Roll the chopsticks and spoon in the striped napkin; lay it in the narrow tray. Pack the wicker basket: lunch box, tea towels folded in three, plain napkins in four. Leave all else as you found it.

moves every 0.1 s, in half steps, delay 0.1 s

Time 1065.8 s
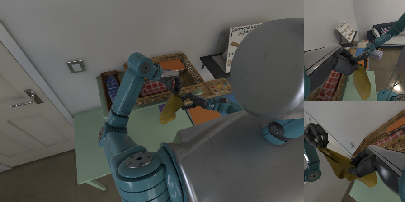C555 R549659355416503445445500584004t516538623i521555625m504559625e657644318 L534627351538588472435504424000t513455621i519445624m504445623e472637304

Rt500497502i500501501m500499501
Rt500501501i500497501m500496501
Rt500501501
Rt500504500i500495500m500495500
Rt500505500i500494499m500494500
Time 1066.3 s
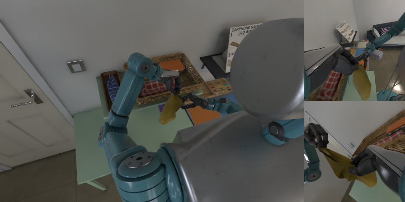C555 R549659355416503445445500584001t515539624i521553626m504555626e657644318 L534627351538588472435504424000t513455621i519445624m504445623e472637304

Rt500506500i500493498m500494499
Rt500504499i500494498m500493499
Rt500511497i499492497m500496498
Rt501517494i498489496m501495497
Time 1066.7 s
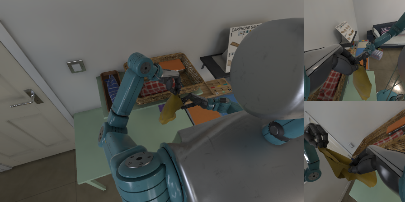C555 R549659355416503445445500584000t515537626i522551626m504551626e657644318 L534627351538588472435504424000t513455621i519445624m504445623e472637304

Rt502522492i498486494m501494496
Rt502522492
hold
hold
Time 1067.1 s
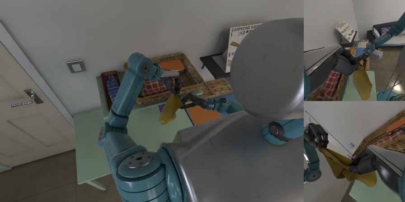C555 R549659355416503445445500584000t514542625i523550626m504548624e657644318 L534627351538588472435504424000t513455621i519445624m504445623e472637304

hold
hold
hold
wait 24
R504492502502500498500t503519492i496486494 L498500500
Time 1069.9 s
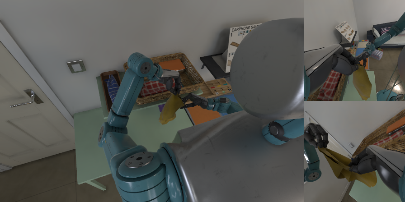C555 R549659355416503445445500584000t514543624i523549625m504548625e657644318 L534627351538588472435504424000t513455621i519445624m504445623e472637304

R508484506504500494500t504525488i496482491m501494496 L496500502500498500500t505480490i500516493m500506497
R512478508508500490500t504526488m501493496 L496502502t505481491
R514474510508502488500 L494502502498498500500i501515494m500506498
R518470510508502486500i497484492 L492502502498496498500t505482492
